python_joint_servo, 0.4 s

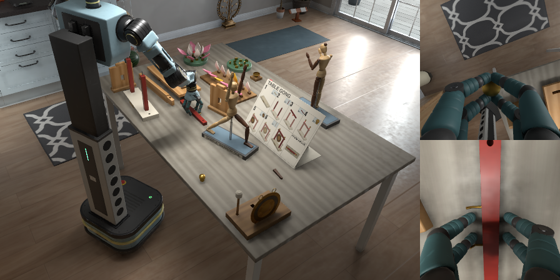R joints 20 27 -44 65 -148 71 50, 422 -273 18, -5 -10 -99, -90 43 0, 42, tips 19 -29 131, 19 29 131, -19 29 131, -19 -29 131. L joints 56 58 -19 53 -135 101 -68, 496 631 411, 10 12 -99, 74 -68 0, 0, tips 19 8 129, 19 -5 130, -19 -4 129, -19 8 130. Torso joints 921. Base. Camera -1098 -1346 1266, 67 42 -62, 54 -84 1
right.servo_j([0.350, 0.476, -0.763, 1.136, -2.577, 1.247, 0.880])
right.gripper.move(0.042)
right.move_thumb(0.019, -0.029, 0.131)
right.move_index(0.019, 0.029, 0.131)
right.move_middle(-0.019, 0.029, 0.131)
right.move_ring(-0.019, -0.029, 0.131)
left.servo_j([0.984, 1.018, -0.326, 0.916, -2.353, 1.763, -1.179])
left.gripper.move(0.000)
left.move_thumb(0.019, 0.008, 0.129)
left.move_index(0.019, -0.005, 0.130)
left.move_middle(-0.019, -0.004, 0.129)
left.move_ring(-0.019, 0.008, 0.130)
torso.move(0.921)
base.move(0.000, 0.000, 0.000)

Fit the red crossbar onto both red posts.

right.servo_j([0.348, 0.476, -0.763, 1.138, -2.578, 1.245, 0.881])
right.gripper.move(0.032)
right.move_thumb(0.019, -0.024, 0.131)
right.move_index(0.019, 0.024, 0.131)
right.move_middle(-0.019, 0.025, 0.131)
right.move_ring(-0.019, -0.025, 0.131)
left.move_thumb(0.018, -0.001, 0.125)
left.move_index(0.019, 0.010, 0.122)
left.move_middle(-0.019, 0.010, 0.122)
left.move_ring(-0.019, -0.009, 0.122)
